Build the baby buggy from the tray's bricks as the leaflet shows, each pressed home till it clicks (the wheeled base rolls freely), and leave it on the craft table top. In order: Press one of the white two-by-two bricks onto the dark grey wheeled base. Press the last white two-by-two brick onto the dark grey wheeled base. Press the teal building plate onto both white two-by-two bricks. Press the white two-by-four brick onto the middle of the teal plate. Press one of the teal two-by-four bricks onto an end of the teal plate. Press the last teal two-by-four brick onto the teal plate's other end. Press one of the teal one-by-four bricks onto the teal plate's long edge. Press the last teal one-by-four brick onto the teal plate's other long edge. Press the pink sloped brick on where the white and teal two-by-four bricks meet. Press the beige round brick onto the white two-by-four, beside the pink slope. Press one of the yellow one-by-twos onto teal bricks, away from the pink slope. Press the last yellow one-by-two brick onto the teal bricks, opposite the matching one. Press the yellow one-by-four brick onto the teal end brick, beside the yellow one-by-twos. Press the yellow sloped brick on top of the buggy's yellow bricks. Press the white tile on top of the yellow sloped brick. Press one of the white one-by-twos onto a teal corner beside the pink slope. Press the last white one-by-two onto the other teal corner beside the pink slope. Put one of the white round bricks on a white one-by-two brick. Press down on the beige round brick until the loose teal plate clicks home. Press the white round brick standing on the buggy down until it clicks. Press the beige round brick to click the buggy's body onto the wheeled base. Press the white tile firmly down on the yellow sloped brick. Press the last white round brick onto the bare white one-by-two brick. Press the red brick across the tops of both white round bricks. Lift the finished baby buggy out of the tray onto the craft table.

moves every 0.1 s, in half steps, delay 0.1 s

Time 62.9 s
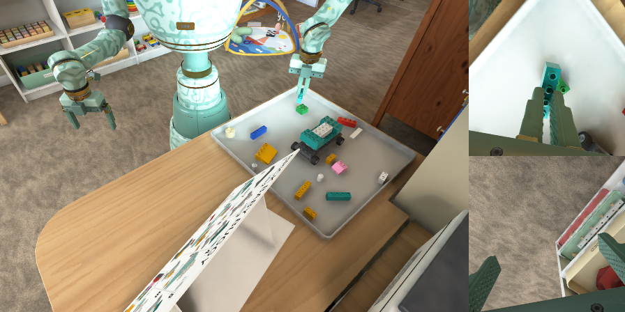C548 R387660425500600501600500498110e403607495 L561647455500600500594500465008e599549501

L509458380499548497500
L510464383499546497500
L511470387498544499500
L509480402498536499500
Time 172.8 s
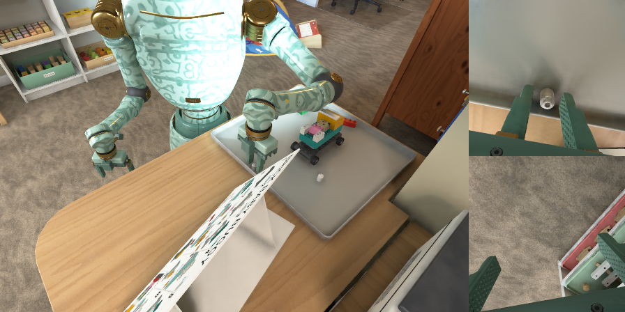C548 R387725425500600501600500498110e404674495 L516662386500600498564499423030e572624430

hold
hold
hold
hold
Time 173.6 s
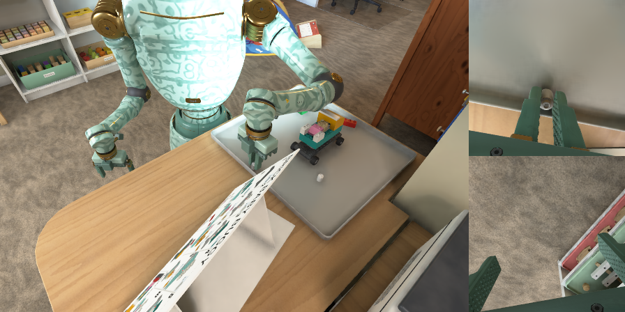C548 R387725425500600501600500498110e403674495 L517661386500600499564499423014e573621430

L556426532
L579426544
L593430548
L595436549e561454576
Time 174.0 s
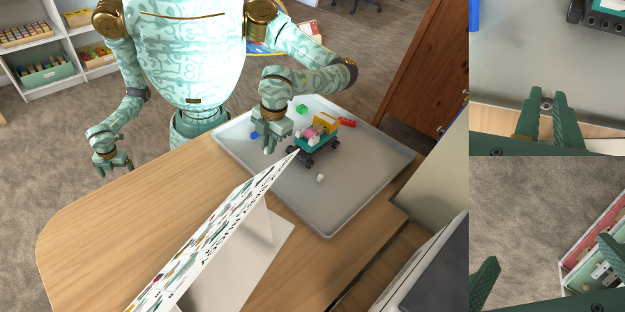C548 R387725425500600501600500498110e403674495 L528648391500600498564499423014e582612436

L590442549503498499500e551460576
L582460543
L571478537
L551496528
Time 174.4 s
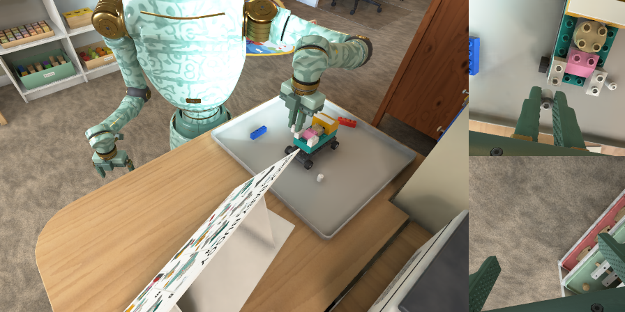C548 R387725425500600501600500498110e403674495 L546636401499600499564499424014e594603452

L532506518
L514506508
L506502502
hold
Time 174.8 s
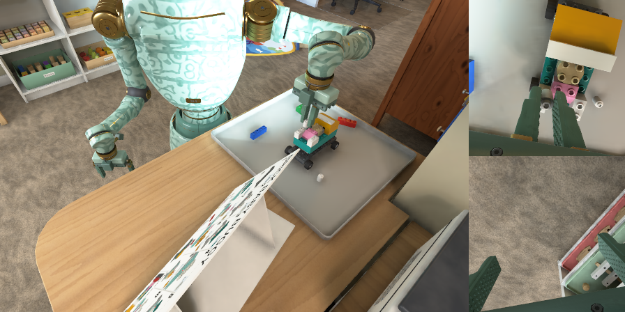C548 R387725425500600501600500498110e403674495 L554636405500600499564500424014e597601460

hold
hold
L486494492497500497500
L475490483495500496500
L471498481495502496500
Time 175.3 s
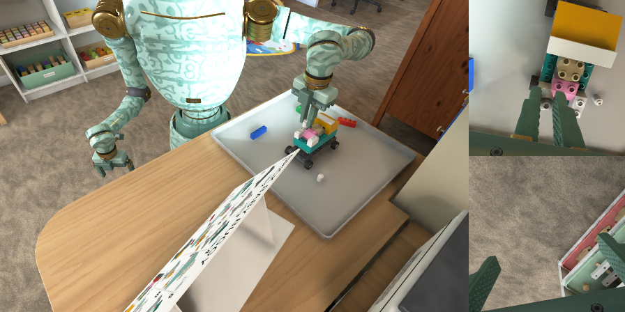C548 R387725425500600501600500498110e403674495 L552636404501600498564498424014e597602459

L478506486497502497500
L487506495
hold
hold
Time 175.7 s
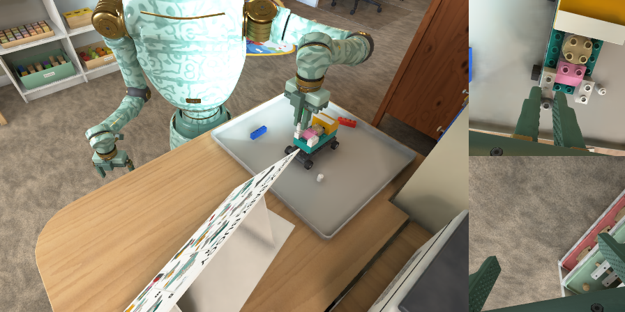C548 R387725425500600501600500498110e403674495 L548636401503600496564495423014e594603453

L500500500
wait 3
L499504502501500503500
L499508502505498504500
L500510500
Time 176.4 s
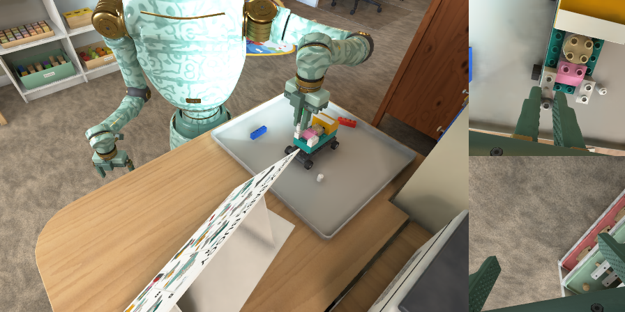C548 R387725425500600501600500498110e403674495 L548637401502600497564496423014e594603453

hold
L501502498
L503502497
L503506499
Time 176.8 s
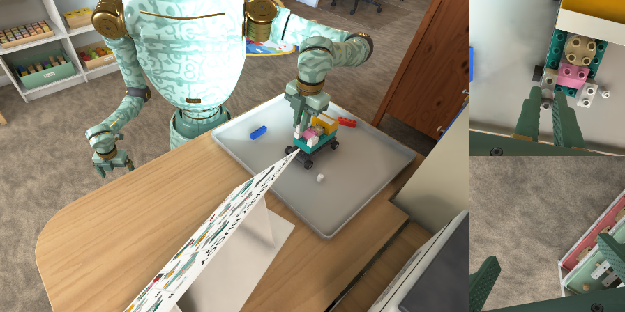C548 R387725425500600501600500498110e403674495 L548638401501600499564498424014e594604453

L500508500
L500510500
L499512502
L501514503
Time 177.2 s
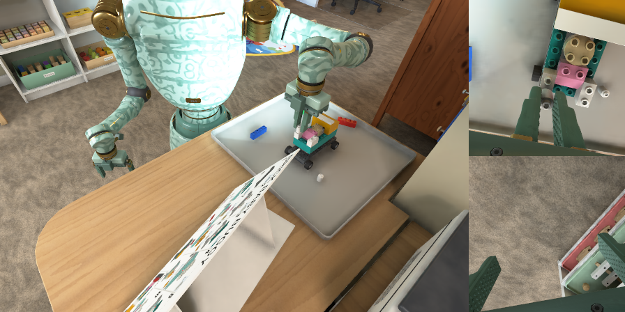C548 R387725425500600501600500498110e404674495 L548638401501600498564498424014e594604453

hold
hold
hold
L500504500
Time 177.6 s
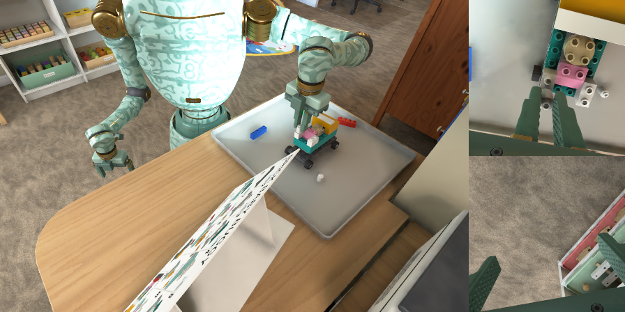C548 R387725425500600501600500498110e404674495 L548638401501600498564497424014e594604453

L499496502
L497496503
L498498506
L498502504
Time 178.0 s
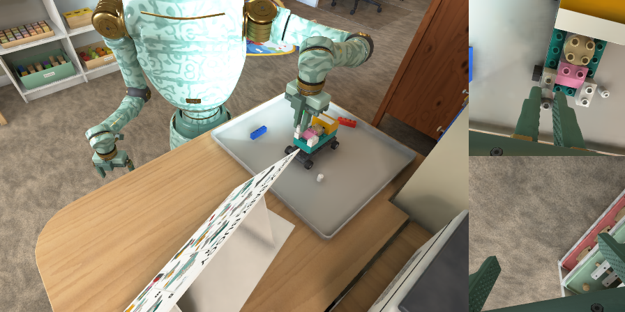C548 R387725424500600501600500498110e403674495 L548638401501600499565498424014e594604453

L500504500
L501504498
L503504497
L503506497
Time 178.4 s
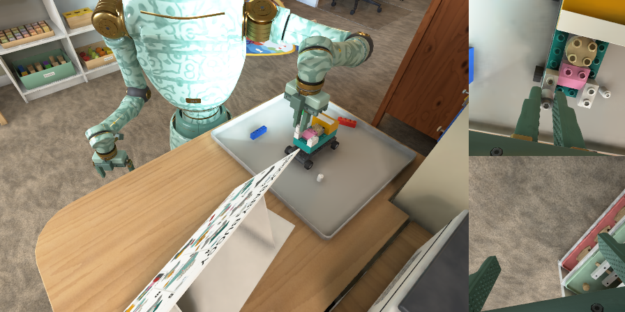C548 R387725425500600501600500498110e403674495 L548638401501600498564498423014e594604453

L503508499
L500508500
L499508502
hold
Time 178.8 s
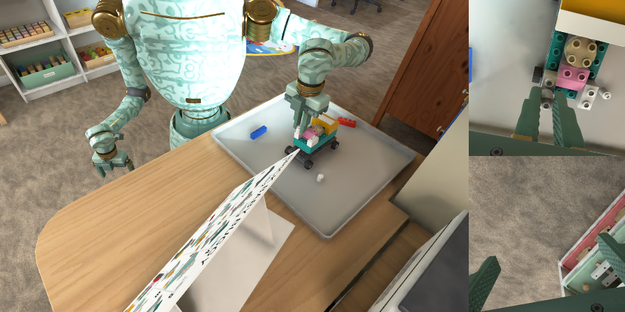C548 R387725425500600501600500498110e403674495 L548639401501600498564498424014e594604454

hold
L500510500
hold
hold
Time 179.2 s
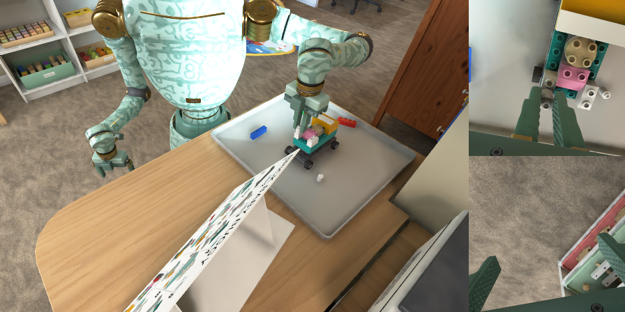C548 R387725425500600501600500498110e404674495 L548639401501600498564497424014e594604454

hold
hold
L502512501
L502514501
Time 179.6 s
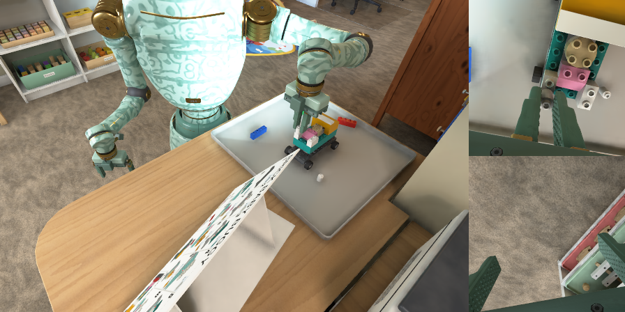C548 R387725425500600501600500498110e404674495 L548639401501600498564498424014e594604454

hold
hold
hold
L500508500
L499502502502502501510
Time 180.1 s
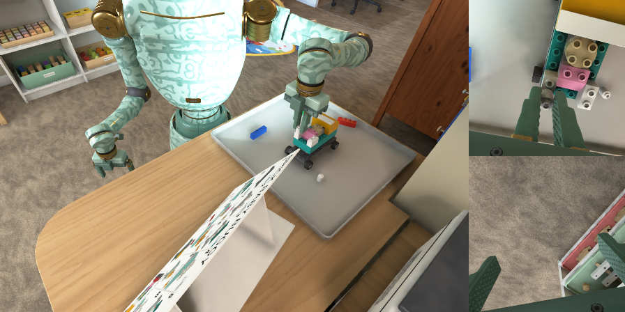C548 R387725425500600501600500498110e404674495 L548639401501600497564497424014e595604454

L499500502502502501507
hold
hold
L500496500
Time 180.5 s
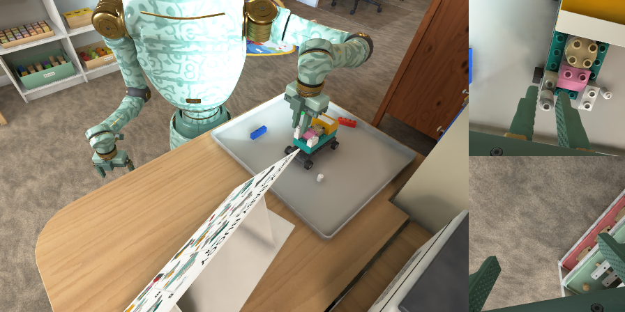C548 R387725425500600501600500498110e403674495 L548639401501600498564498423021e594604454

L502480501
L507464503
L527466509
L547482513502498501479
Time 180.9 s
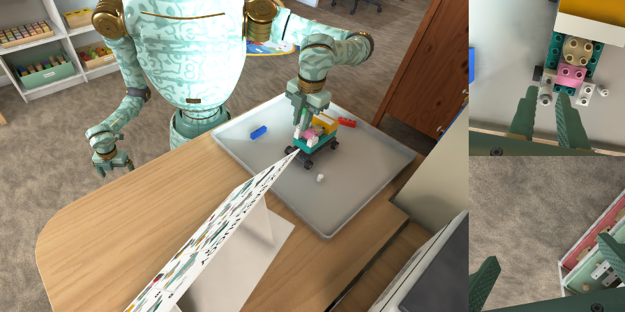C548 R387725425500600501600500498110e403674495 L549635401501600498564498423021e595602454

L559502514
L555516513502500501500
L540522508
L524522506
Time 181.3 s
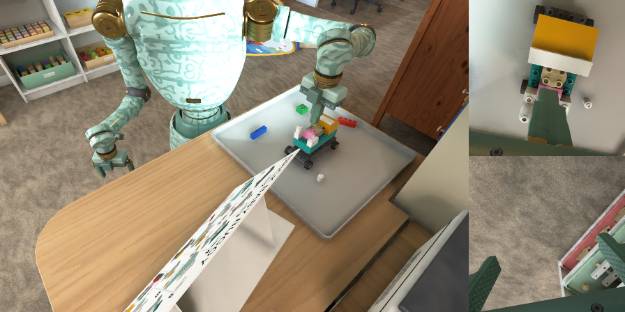C548 R387725425500600501600500498110e403674495 L559635404500600500564500423000e598600462

L512514503
hold
L499504502
L497510501
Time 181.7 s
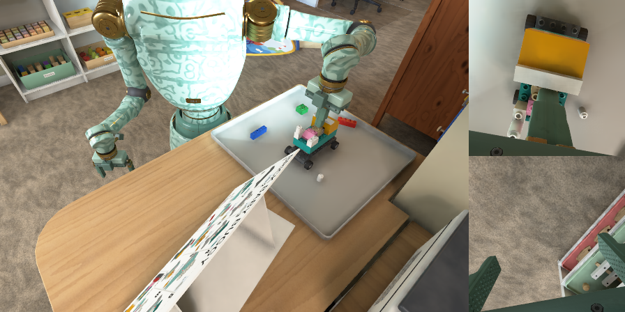C548 R387725425500600501600500498110e403674495 L563638404500600499564500423000e599600465

L499514502
L500512500
L500512500
L500518500
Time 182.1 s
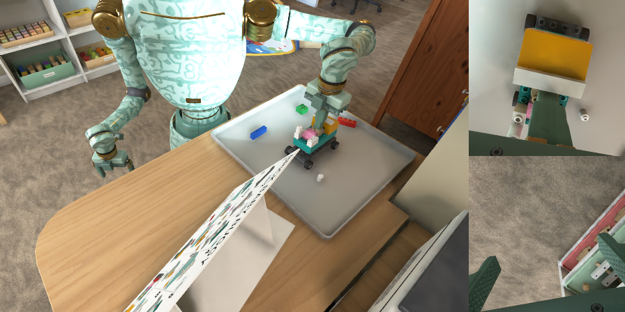C548 R387725425500600501600500498110e403674495 L563640404500600499564499423000e599600466

L499522502
L498526504
hold
L497526503
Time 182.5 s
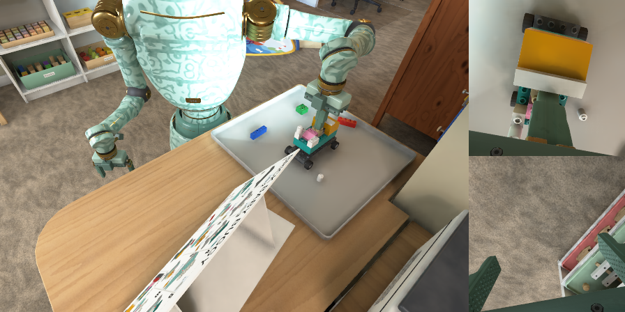C548 R387725425500600501600500498110e404674495 L563640404501600498564498423000e599600466

hold
hold
hold
L497512503
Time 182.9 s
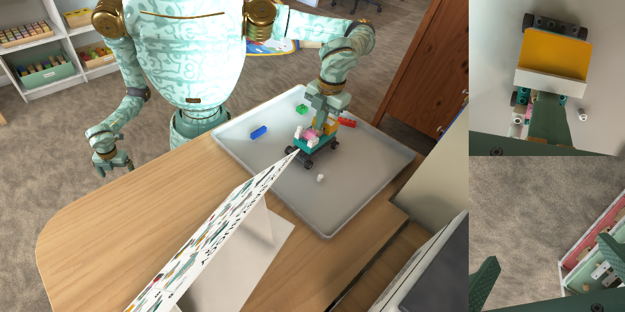C548 R387725425500600501600500498110e404674495 L563640404501600498564498423000e599600466

L497498503
L493482501
L487468499
L473464493
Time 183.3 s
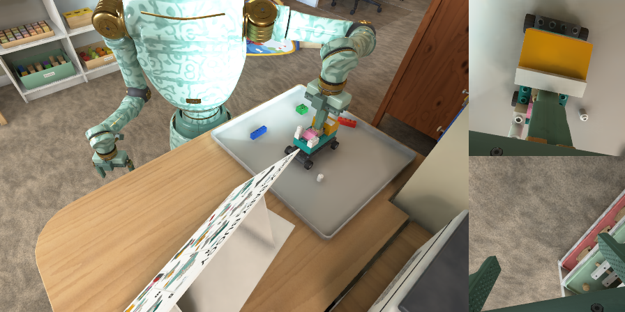C548 R387725424500600501600500498110e403674495 L562639404500600499564499423000e599600465

L458472487
L450484485
L449494487
L459502489
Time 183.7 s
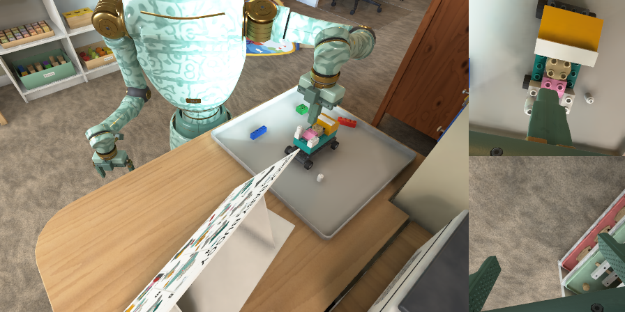C548 R387725425500600501600500498110e403674495 L555633402500600499564499423000e596601457

L471506492
L486508496
L496510500
L500510500
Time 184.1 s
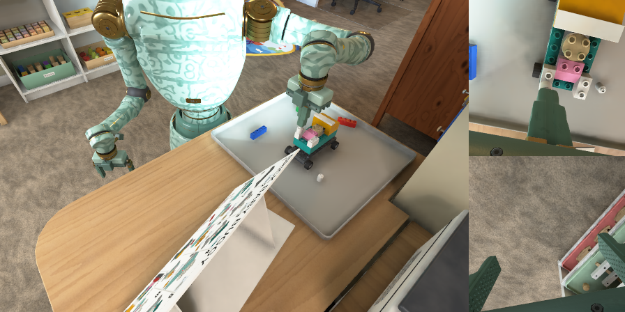C548 R387725425500600501600500498110e403674495 L548634400500600500564499423000e594602452

L500510500
hold
hold
hold
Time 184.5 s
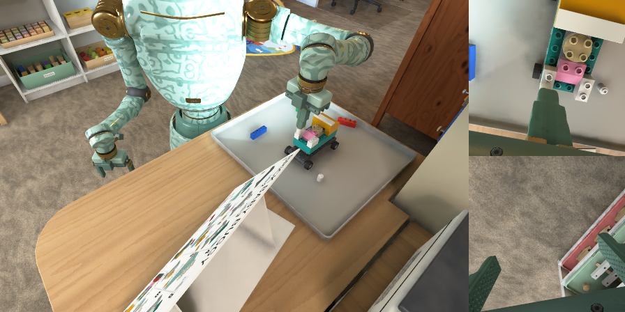C548 R387725425500600501600500498110e403674495 L548635400500600499564499423000e594603452

L502500501
L502494501
L502480501
L499468502
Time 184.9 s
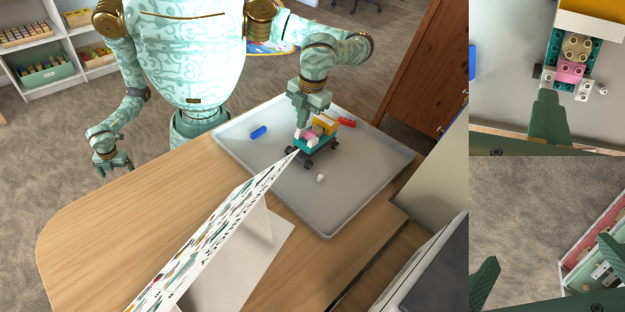C548 R387725425500600501600500498110e403674495 L548635400500600500564500423000e594603452

L499474502
hold
hold
hold
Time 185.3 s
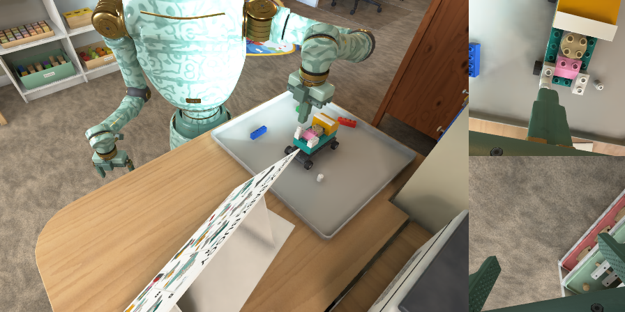C548 R387725425500600501600500498110e403674495 L548631400500600499564499423000e594600451

hold
R500496500 L500502500
R500490500e497492501 Le499498502
R500482500e497484501 Le498494504
R500476500e500476500 Le497488507
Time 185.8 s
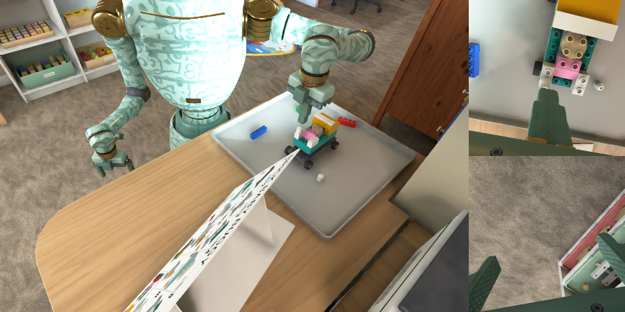C548 R387724424500600501600500498110e403674495 L548631400500600500564500423000e594600451

R500472500e502472501 Le497486507
R500466500e502466501 Le496484509
R499462502e499462502 L497502501e495484511
R500460500e499460502 Le495480511
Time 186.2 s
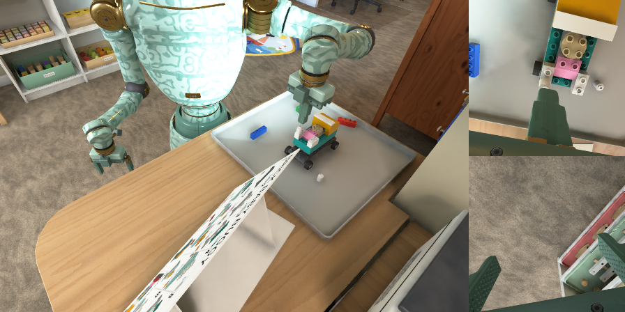C548 R387718424500600501600500498110e403668495 L548631400500600500564500423000e593597453

R500458500e499458502 Le495480513
R500456500e501456503 Le495480513
R499456502e501456503 Le495478513
R499458502e501456503 Le495478513
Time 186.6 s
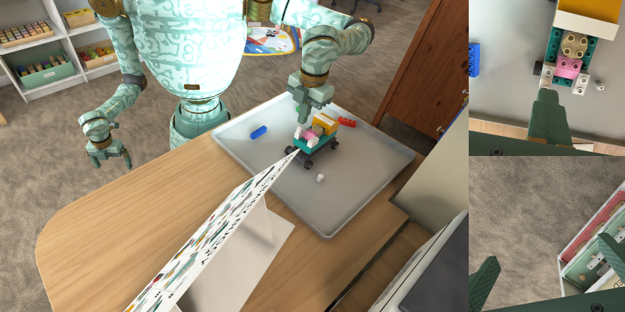C548 R387708424500600501600500498110e403656495 L548631400500600500564500423000e592592456

R500462500e499458502 L500498500e493480510
R500464500e499462502 Le493482510
R499466502e501466503 Le496484509
R499472502e502472501 Le496486509
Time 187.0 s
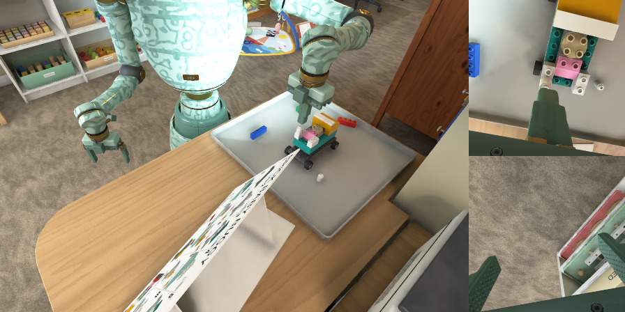C548 R387700424500600501600500498110e403650495 L548631400500600500564500423000e590589458

R500478500e500476500 L499496502e497488507
R500484500e500482500 Le498490506
R500488500e499490502 L500496500
hold
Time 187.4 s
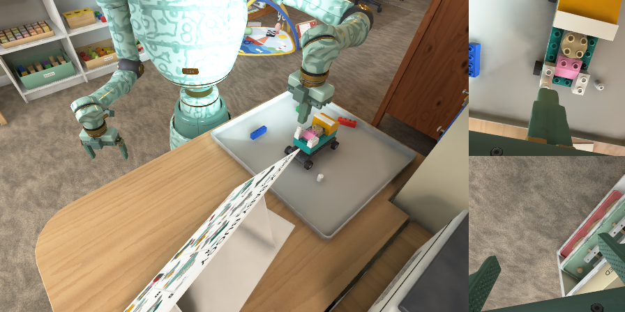C548 R387696424500600501600500498110e403644495 L548631400500600500564500423000e589586459

R499498502
hold
hold
hold
L516502504
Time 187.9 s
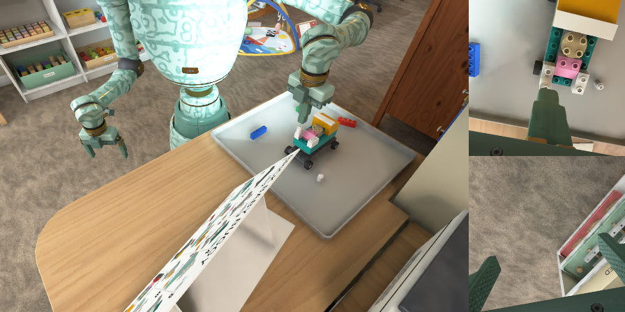C548 R387695425500600501600500498110e403644495 L548631400500600500564500423000e589586459

L530504506
L544506510
L550510510
L553518509
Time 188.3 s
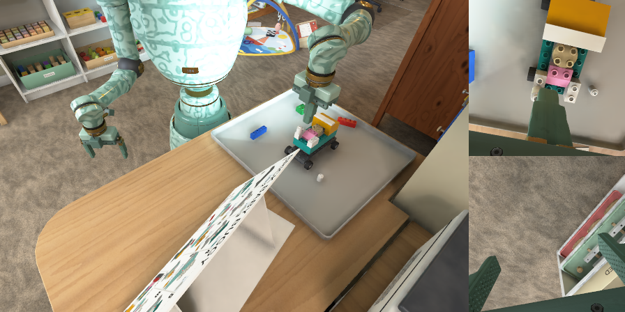C548 R387695425500600501600500498110e403644495 L554632401500600500564500423000e592585462

L544526508
L532526507
L519522506
L509516504500500500500
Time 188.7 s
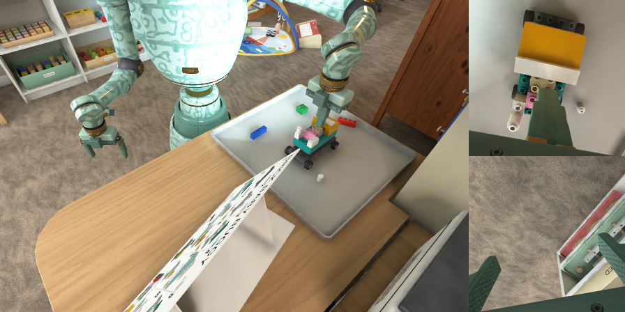C548 R387695425500600501600500498110e403644495 L563637403500600500564500423000e594584468

R500500500 L502512501
L500512500
L501512498
L501512498
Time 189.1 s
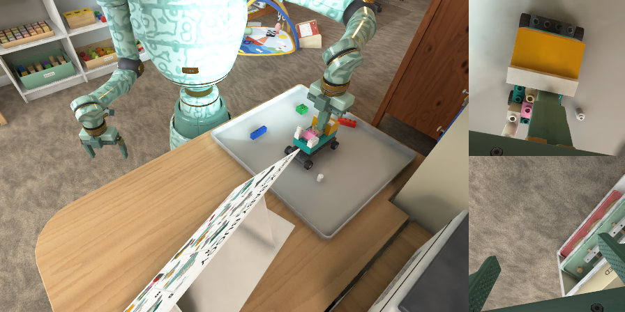C548 R387695425500600501600500498110e403644495 L564640403500600500564500423000e594585469

L500516500
L500520500
L500526500
hold
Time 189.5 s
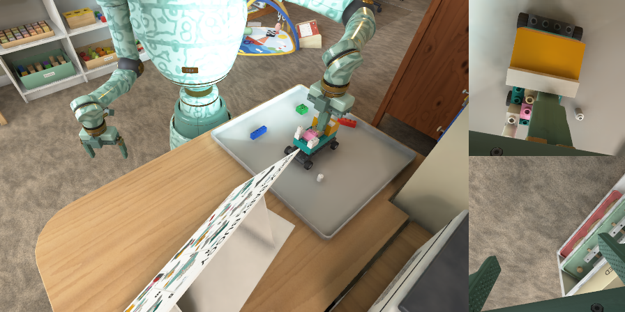C548 R387695425500600501600500498110e403644495 L564640402500600499564499423000e594585469

hold
hold
hold
L501510503
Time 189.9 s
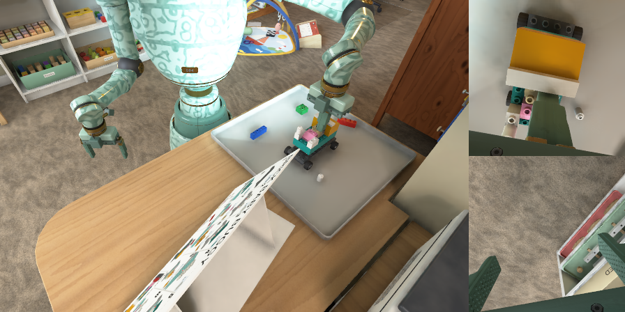C548 R387695425500600501600500498110e403644495 L564640402500600499564499423000e594585469

L501496503
L499478502
L498460504
L505458515
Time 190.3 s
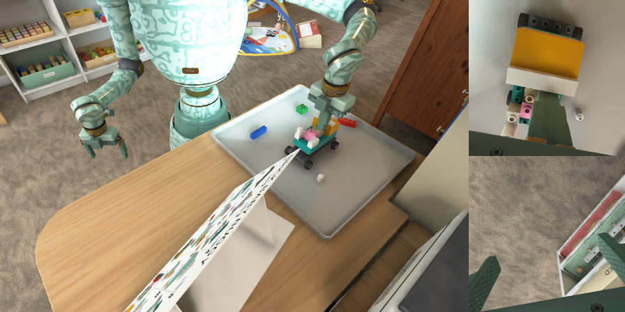C548 R387695425500600501600500498110e403644495 L564638403500600500564500423000e595584469

L513468525
L516486529
L513502525
L506510516
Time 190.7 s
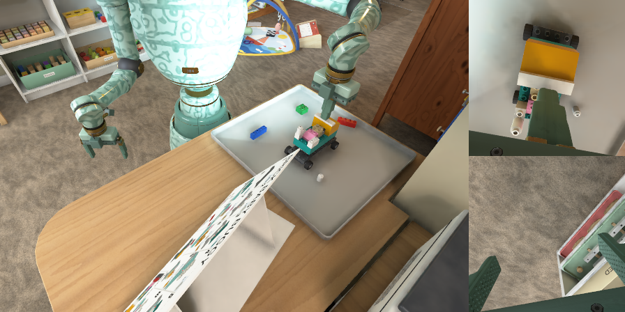C548 R387695425500600501600500498110e403644495 L566632407500600499564500423000e597580473

L504512506
L502514501
L500514500
L497514501
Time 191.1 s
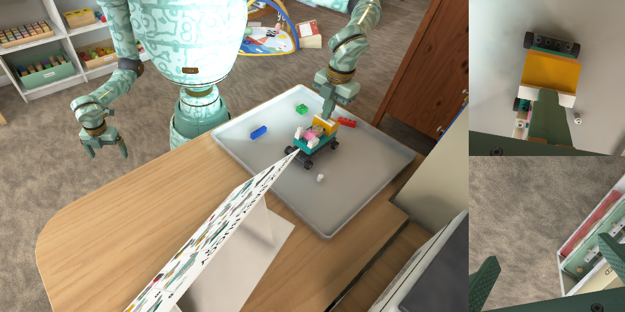C548 R387695425500600501600500498110e403644495 L568635409500600500564500423000e598579475

L499520502
hold
hold
hold
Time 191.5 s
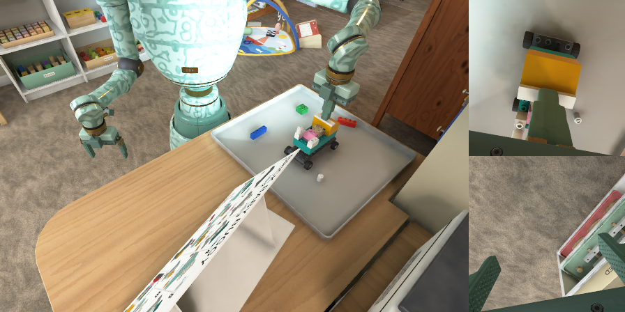C548 R387695425500600501600500498110e403644495 L567635408500600499564499423000e598579475

L499520502
L499516502
L499504502
L499494497502502501500
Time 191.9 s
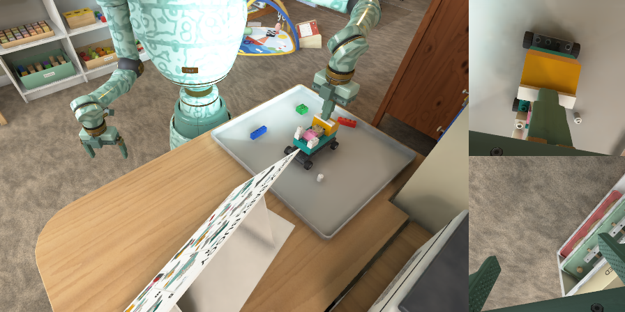C548 R387695425500600501600500498110e403644495 L567635408500600499564499423000e598579475

L497484481502504501500
L494480458500516500500
L492488431500540500500
L491506414501562498530
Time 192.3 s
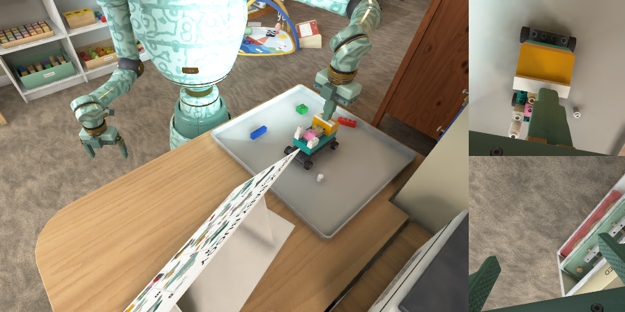C548 R387695425500600501600500498110e403644495 L567633404499600500560500420000e596581471

L488526410501572498500
L489546419498574499500
L491566433498576499500
L494576448498572499500
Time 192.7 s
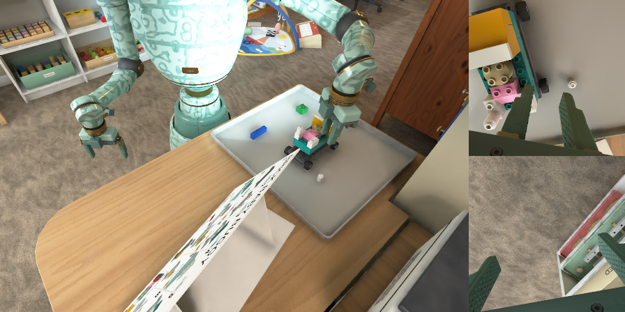C548 R387695425500600501600500498110e403644495 L565637387499600501516501401030e585591455

L496576459496564498500
L496566468496550498500
L499548478496530498500
L501530487
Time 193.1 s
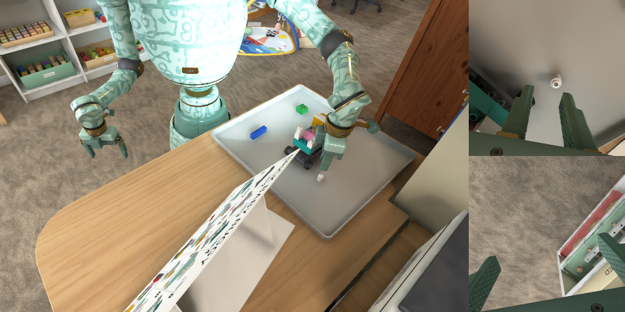C548 R387695425500600501600500498110e403644495 L563654377499600501468501405030e574601447

L502514494498504499500
hold
hold
hold
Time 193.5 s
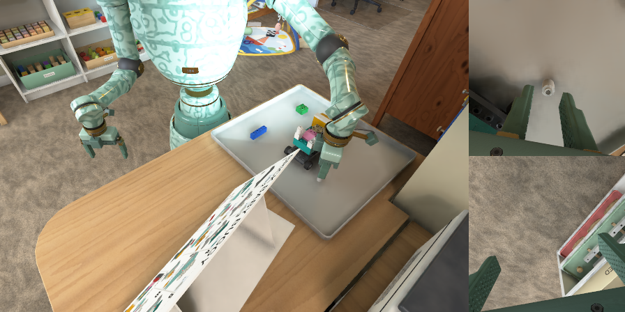C548 R387695425500600501600500498110e403644495 L563657375499600500465500406030e573602447

L500514500
L500528500499498497500
L500530500
L500522500
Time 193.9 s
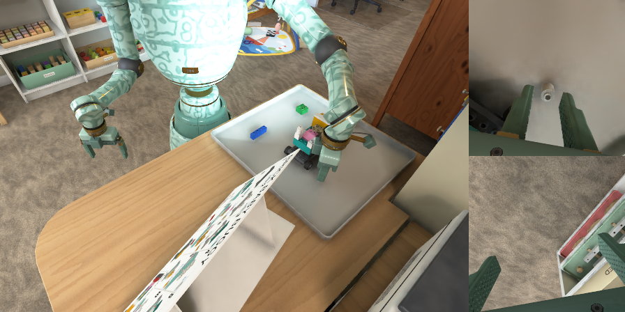C548 R387695425500600501600500498110e403644495 L563661375500600500466500406030e572603447

L500514500
hold
hold
hold
L500500500500500500477
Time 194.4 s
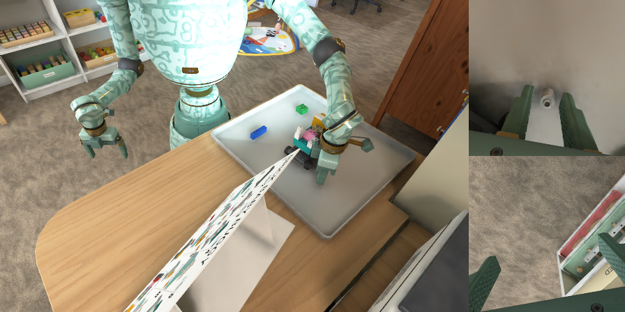C548 R387695425500600501600500498110e403644495 L563663375501600500466500406030e572604447

hold
hold
hold
L499488502
